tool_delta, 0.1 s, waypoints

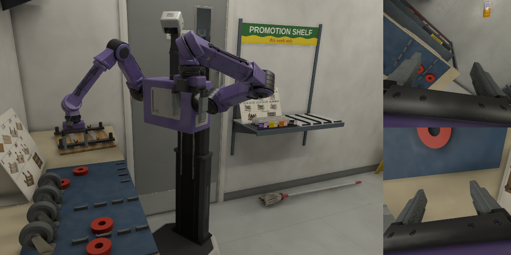R -546 446 1204, 0 100 1, -90 0 -43, 82. L -5 193 838, 0 100 0, 79 0 -61, 94. Base. Camera 550, 0 27 96, 100 -2 0

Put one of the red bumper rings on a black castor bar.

R576503509500501494500 L500499499 B500500500
